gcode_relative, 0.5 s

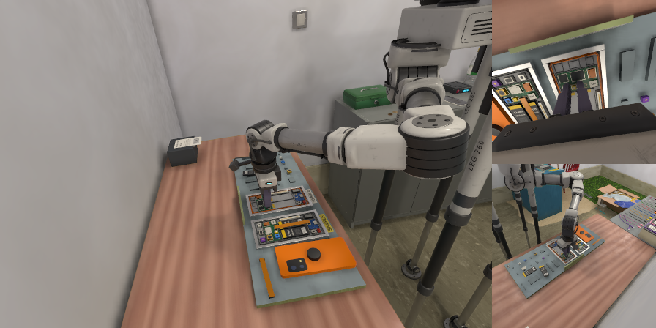R 667 48 31, 0 0 -100, 1 -100 0, 13. Base. Camera 750 642 544, -5 -85 -53, -99 12 -11

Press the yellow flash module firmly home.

G91 G1 X-0.5 Y-0.1 Z7.1
